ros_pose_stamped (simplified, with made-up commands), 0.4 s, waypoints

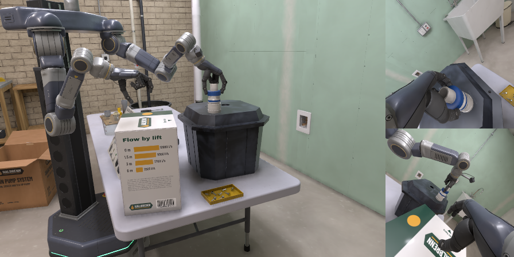R 420 -141 935, 30 29 -91, 66 63 42, 67, tips 15 6 125, 24 88 125, 7 87 125, -10 40 66, -21 39 59. L 640 114 913, 0 1 -100, -83 -56 -1, 55, tips 15 -11 124, 24 -81 125, 6 -81 125, -9 -40 64, -21 -39 58. Base. Camera 986 -1081 1107, -34 90 -28, 94 34 -4
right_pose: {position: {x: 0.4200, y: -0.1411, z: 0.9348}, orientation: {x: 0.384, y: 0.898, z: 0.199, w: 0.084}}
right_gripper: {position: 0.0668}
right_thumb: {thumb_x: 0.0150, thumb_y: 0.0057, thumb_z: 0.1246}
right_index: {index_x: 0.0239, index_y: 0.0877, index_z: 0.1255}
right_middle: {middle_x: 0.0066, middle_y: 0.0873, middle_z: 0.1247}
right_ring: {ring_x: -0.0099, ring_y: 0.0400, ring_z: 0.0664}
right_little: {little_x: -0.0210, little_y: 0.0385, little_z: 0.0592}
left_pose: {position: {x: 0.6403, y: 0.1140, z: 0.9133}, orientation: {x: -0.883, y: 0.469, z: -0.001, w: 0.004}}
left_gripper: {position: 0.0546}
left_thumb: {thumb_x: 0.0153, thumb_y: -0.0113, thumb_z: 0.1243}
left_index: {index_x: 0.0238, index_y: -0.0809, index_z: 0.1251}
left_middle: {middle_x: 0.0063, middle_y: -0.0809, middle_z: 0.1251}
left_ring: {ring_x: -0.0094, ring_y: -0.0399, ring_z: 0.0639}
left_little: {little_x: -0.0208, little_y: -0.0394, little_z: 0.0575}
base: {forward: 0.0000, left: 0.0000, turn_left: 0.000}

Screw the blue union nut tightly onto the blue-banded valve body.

right_pose: {position: {x: 0.4195, y: -0.1409, z: 0.9356}, orientation: {x: 0.384, y: 0.898, z: 0.197, w: 0.086}}
right_gripper: {position: 0.0670}
right_thumb: {thumb_x: 0.0159, thumb_y: 0.0049, thumb_z: 0.1238}
right_index: {index_x: 0.0239, index_y: 0.0874, index_z: 0.1260}
right_middle: {middle_x: 0.0061, middle_y: 0.0872, middle_z: 0.1244}
right_ring: {ring_x: -0.0100, ring_y: 0.0400, ring_z: 0.0662}
right_little: {little_x: -0.0207, little_y: 0.0386, little_z: 0.0592}
left_pose: {position: {x: 0.6403, y: 0.1140, z: 0.9133}, orientation: {x: -0.692, y: 0.722, z: 0.000, w: 0.000}}
left_gripper: {position: 0.0387}
left_thumb: {thumb_x: 0.0159, thumb_y: -0.0137, thumb_z: 0.1240}
left_index: {index_x: 0.0233, index_y: -0.0789, index_z: 0.1249}
left_middle: {middle_x: 0.0063, middle_y: -0.0782, middle_z: 0.1244}
left_ring: {ring_x: -0.0099, ring_y: -0.0404, ring_z: 0.0611}
left_little: {little_x: -0.0208, little_y: -0.0404, little_z: 0.0552}
base: {forward: -0.0002, left: 0.0001, turn_left: 0.000}
